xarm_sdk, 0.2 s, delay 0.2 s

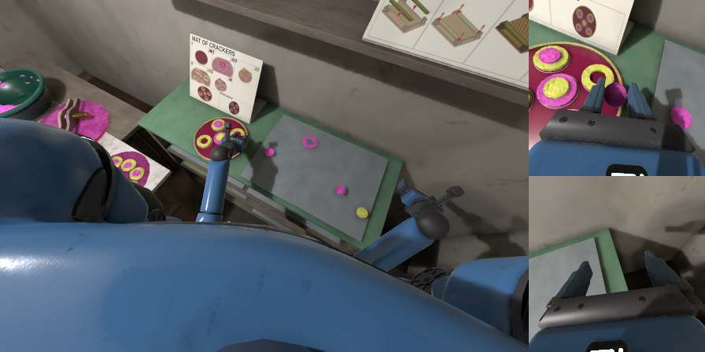R 443 -460 159, 73 -34 -59, -43 -91 0, 94. L 575 260 68, 83 -1 -56, -1 -100 0, 41. Camera 89 15 772, 41 11 -91, 25 -97 0
right.set_servo_cartesian([442.5, -460.1, 159.4, 180.0, -53.9, -25.2])
right.set_gripper_position(850)
left.set_servo_cartesian([574.8, 259.9, 67.5, -179.9, -55.8, -0.7])
left.set_gripper_position(374)

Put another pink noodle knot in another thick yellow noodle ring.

right.set_servo_cartesian([442.4, -460.0, 159.5, 180.0, -53.9, -25.1])
left.set_servo_cartesian([591.9, 273.6, 65.6, -179.8, -55.8, -0.8])
left.set_gripper_position(370)
